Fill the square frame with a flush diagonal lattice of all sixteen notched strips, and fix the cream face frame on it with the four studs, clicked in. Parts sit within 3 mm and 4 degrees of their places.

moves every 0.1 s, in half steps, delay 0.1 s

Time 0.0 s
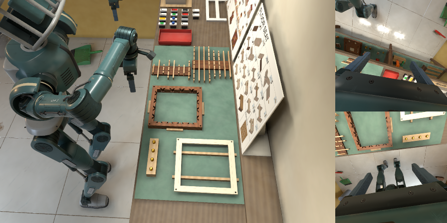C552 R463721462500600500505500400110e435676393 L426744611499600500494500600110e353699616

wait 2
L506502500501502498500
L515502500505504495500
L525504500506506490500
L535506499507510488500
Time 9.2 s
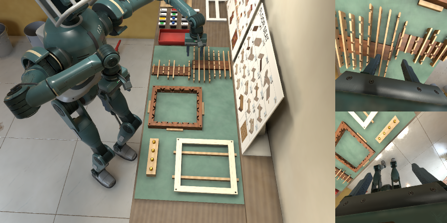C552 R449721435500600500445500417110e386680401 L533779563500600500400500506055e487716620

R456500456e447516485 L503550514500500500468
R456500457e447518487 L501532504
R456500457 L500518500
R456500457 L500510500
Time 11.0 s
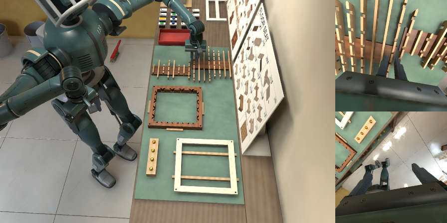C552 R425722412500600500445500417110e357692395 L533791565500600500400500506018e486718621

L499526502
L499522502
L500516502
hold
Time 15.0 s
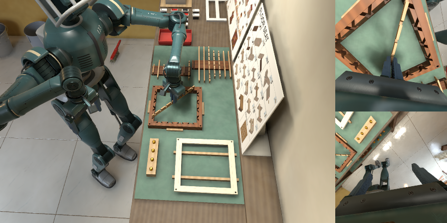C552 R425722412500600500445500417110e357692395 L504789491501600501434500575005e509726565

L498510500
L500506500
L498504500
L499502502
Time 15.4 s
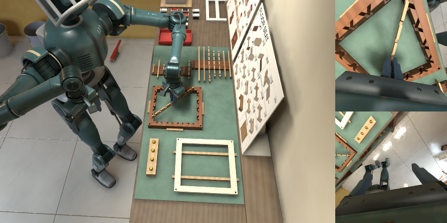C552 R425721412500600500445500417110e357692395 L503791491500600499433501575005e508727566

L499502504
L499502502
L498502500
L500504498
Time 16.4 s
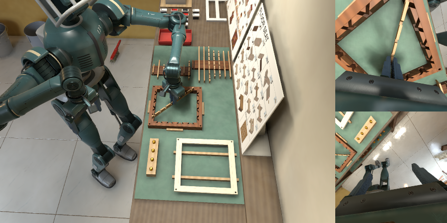C552 R425722412500600500445500417110e357692395 L503792491501600499433501575005e508727566

L500514500
L500514500
L500510500
L498512500
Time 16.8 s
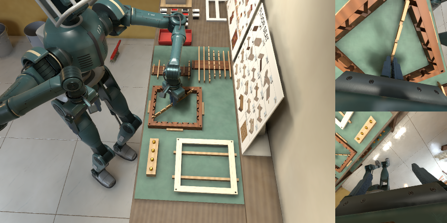C552 R425722412500600500445500417110e357692395 L503794491500600499433501575005e508729566

hold
hold
hold
L500500500499500502513
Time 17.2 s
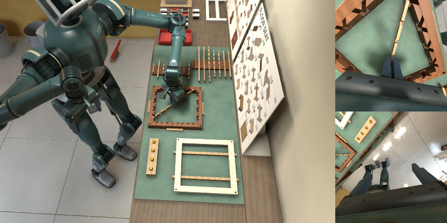C552 R425722412500600500445500417110e357692395 L503795491501600500433501574005e508729565

hold
hold
L500500500
hold
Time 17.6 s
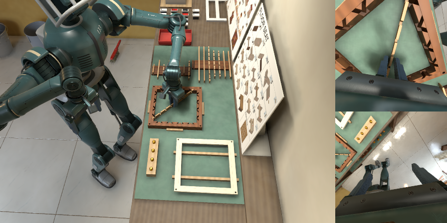C552 R425722412500600500445500417110e357692395 L503796491501600499433501574018e508729565

hold
L500488500
L501476504
L513468519500494500500
L528466538500488500500
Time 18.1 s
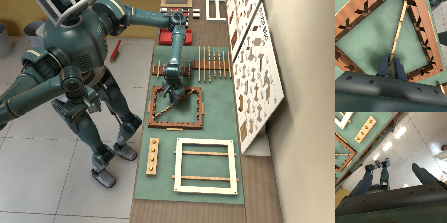C552 R425722412500600500445500417110e357692395 L503792492500600499433501574018e508728566

L545478563500480500500
L558494582500474500500
L565502593500472500500
L565502593500472500500
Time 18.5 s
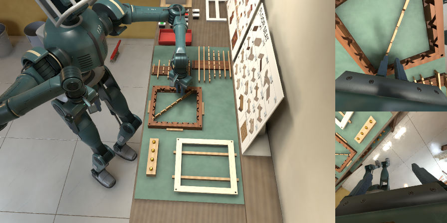C552 R425722412500600500445500417110e357692395 L512789504501600499424501565018e507725579

L565502593500472500500
L564502591500472500500e477486566
L565502593502472500500e477484557
L564502591501472498500e476484553
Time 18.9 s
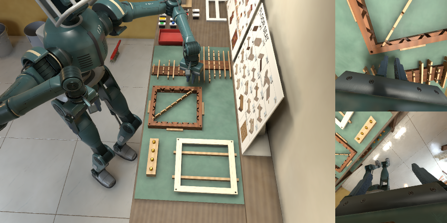C552 R425721412500600500445500417110e357692395 L528789527501600499411501545018e503723595

L565502593500470500500e477490547
L564502591500470500500
L564502589500472500500
L561502588500474500500
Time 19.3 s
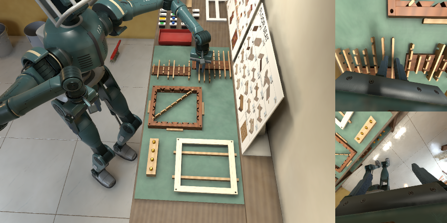C552 R425722412500600500445500417110e357693395 L541789546501600499403501524018e498721605

L553502577500476498500
L543502563501480498500
L531500542502488500500
L521500528500492500500
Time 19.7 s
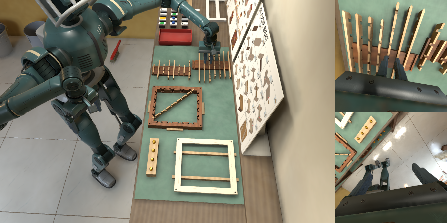C552 R425721412500600500445500417110e357692395 L551790561502600499400502509018e495720610

L510504514
L503506505
hold
L500502498
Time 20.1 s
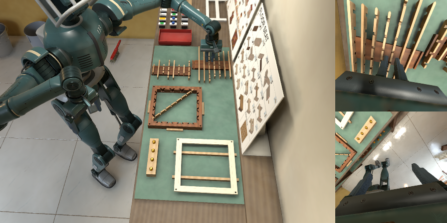C552 R425721412500600500445500417110e357692395 L554790565502600499400502506018e495721610

hold
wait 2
L500506500
L500512500
L500520498502500500500
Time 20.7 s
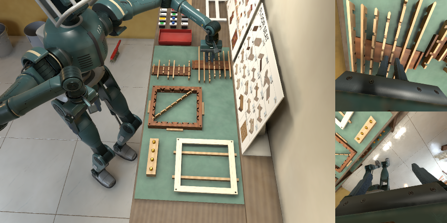C552 R425722412500600500445500417110e357692395 L554791564502600499400502506018e495721610

L498524499
L498520499
L500512500
L500506500
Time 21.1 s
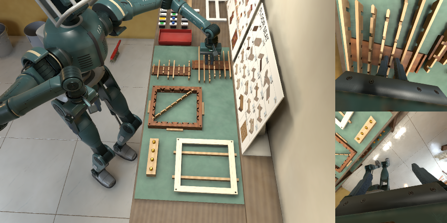C552 R425722412500600500445500417110e357692395 L554795564502600500400502506018e495722609

hold
hold
L500500500500500502482
hold
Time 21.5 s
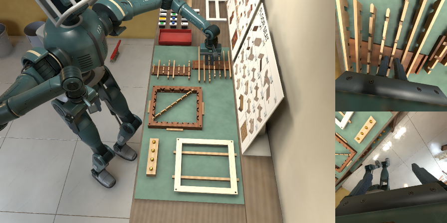C552 R425722412500600500445500417110e357692395 L554796564502600500400502506018e496722609

hold
hold
hold
hold
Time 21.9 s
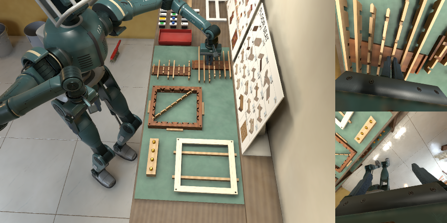C552 R425722412500600500445500417110e357692395 L554796564501600501400501506005e496722608

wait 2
L500490500
L500476498
L496458491500502498500
L488450478500506500500
L471466450500514500500
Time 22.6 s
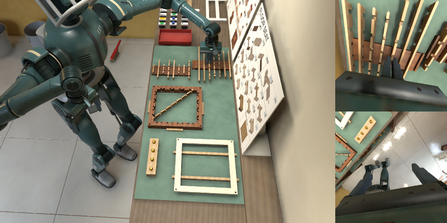C552 R425722412500600500445500417110e357692395 L553791563502600500400502507005e495721609

L455488421500522500500
L448500410500526500500e518500473
L448500408500526502500e520502466
L448500408500526502500e523504459
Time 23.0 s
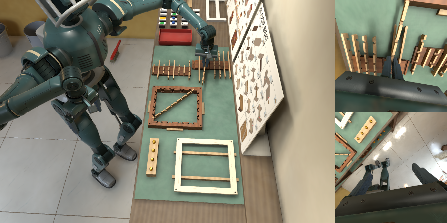C552 R425722412500600500445500417110e357692395 L547787551502600500402502518005e497720606

L447502406500526500500e524504455
L449500406498526500500
L447498406498526500500
L446500409500526500500
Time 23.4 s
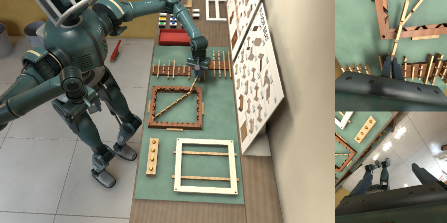C552 R425722412500600500445500417110e357693395 L534787529501600500408501539005e503721596

L448502408500526500500
L447500406500526500500
L448500408498526500500
L448500410498526500500
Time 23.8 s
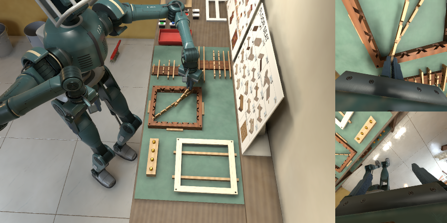C552 R425722412500600500445500417110e357692395 L523787509501600500417501556005e507724582

L451500413500524500500
L458500424500522500500
L466500440500518500500
L478504462498510500500
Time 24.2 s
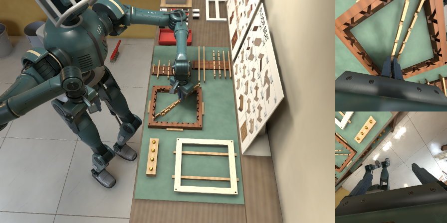C552 R425722412500600500445500417110e357692395 L512787490501600500429501571005e509725565

L488508478498506500500
L496510491
L499508496
L500506500
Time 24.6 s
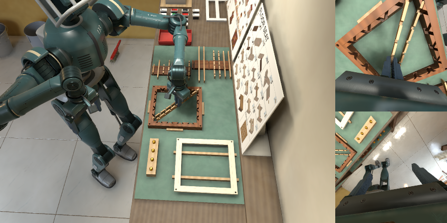C552 R425722412500600500445500417110e357692395 L509788485501600499433501574005e508726560

hold
hold
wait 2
L499506502502500500500
L499510502
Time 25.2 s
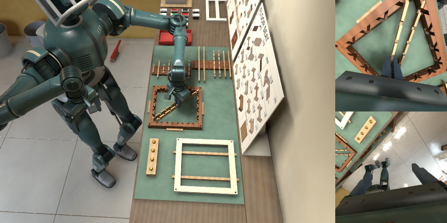C552 R425722412500600500445500417110e357693395 L509789485501600499433502574005e508727560

L499510502502502501500
L500508502
L502504500500500500500
L501504498
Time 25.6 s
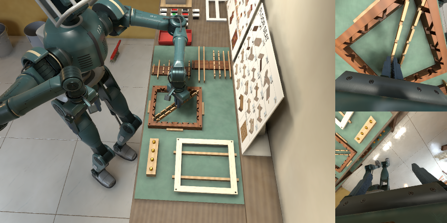C552 R425722412500600500445500417110e357692395 L509791485500600500434500575005e508727559

L503504497
hold
hold
L500502500
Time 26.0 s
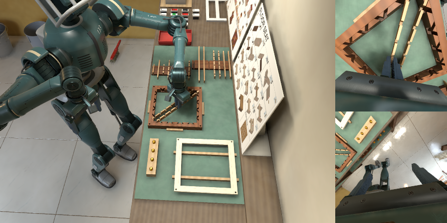C552 R425722412500600500445500417110e357693395 L509792485501600500434500575005e508728559

L498502500
hold
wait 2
L500502502
L502508500
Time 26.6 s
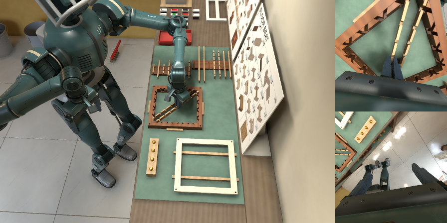C552 R425722412500600500445500417110e357692395 L509792485501600500434501575005e508728559

L500512500
L500512500
L500510500
L501510498
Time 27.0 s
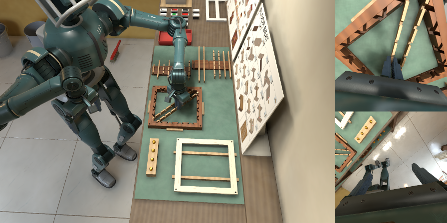C552 R425722412500600500445500417110e357692395 L509794485501600500434500575005e508729559

L501510498
L500506500
hold
hold
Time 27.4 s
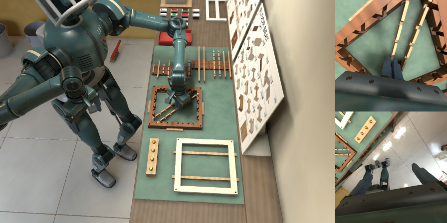C552 R425722412500600500445500417110e357692395 L509796485501600500434500575005e508730558

L500500500500500500513
hold
hold
hold
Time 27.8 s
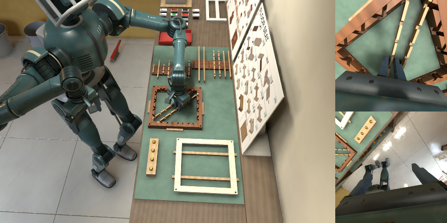C552 R425722412500600500445500417110e357692395 L509796485501600500434501575018e508730559

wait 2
L500490500
L500478502
L510464514500496500500
L522462531500490498500
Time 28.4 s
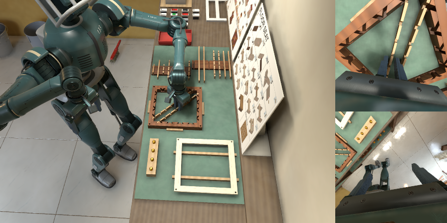C552 R425722412500600500445500417110e357692395 L509794485501600500434501575018e508729559

L537476557500484498500e504480557
L551492578499478496500e500486574
L558502589499474496500e495492580
L558504591497474497500e490492583
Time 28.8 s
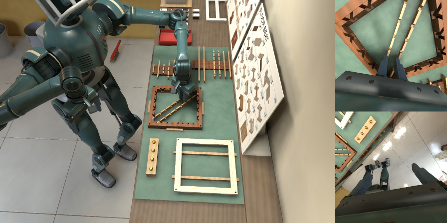C552 R425721412500600500445500417110e357692395 L515788493502600500427502569018e509725570

L558502589497476497500
L560502590499474496500
L560502590499474496500
L560502590499474496500
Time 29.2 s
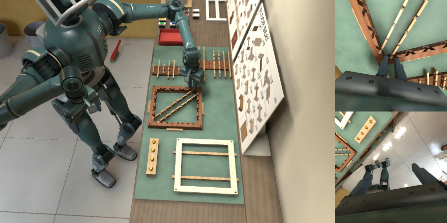C552 R425722412500600500445500417110e357692395 L529789515506600499414506551018e506723587

L558502589499476496500
L558502589497476497500
L560502590497474497500
L559502588499474496500
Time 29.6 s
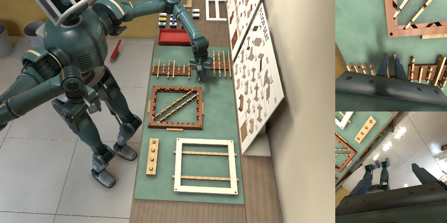C552 R425722412500600500445500417110e357692395 L540789532508600499407508536018e501722600

L558500589499474496500
L554500583499476496500
L547502571499480496500
L537502557500484498500
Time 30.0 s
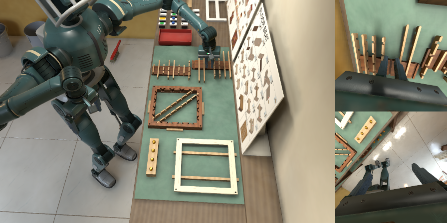C552 R425722412500600500445500417110e357692395 L554789554511599499402511515018e497721607

L527500541500488498500
L519500526500492498500
L510504514
L503506503
